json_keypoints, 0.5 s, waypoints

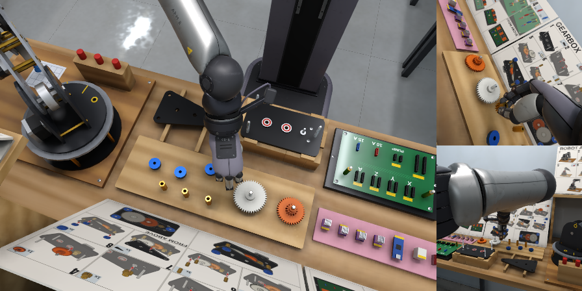R 609 -66 77, 0 0 -100, 93 36 0, 5, tips 13 30 104, 21 47 106, 5 49 105, -8 34 51. Base. Camera 809 -19 661, -39 -14 -91, -31 95 -2
{"arm": {"points": [608.7, -66.3, 197.1, 596.8, -70.9, 77.1, 620.2, -61.8, 77.0], "thumb": [13.0, 30.0, 104.1], "index": [20.7, 46.7, 105.7], "middle": [4.7, 48.5, 105.5], "ring": [-8.3, 34.1, 50.6]}, "base": [0.0, 0.0, 0.000]}

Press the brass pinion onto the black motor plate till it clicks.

{"arm": {"points": [510.5, 12.4, 216.9, 500.2, 10.9, 96.9, 520.0, 14.0, 96.8], "thumb": [13.9, 42.6, 100.0], "index": [19.0, 39.9, 103.3], "middle": [4.7, 40.6, 101.5], "ring": [-8.3, 35.1, 47.5]}, "base": [-0.1, 0.1, -0.001]}
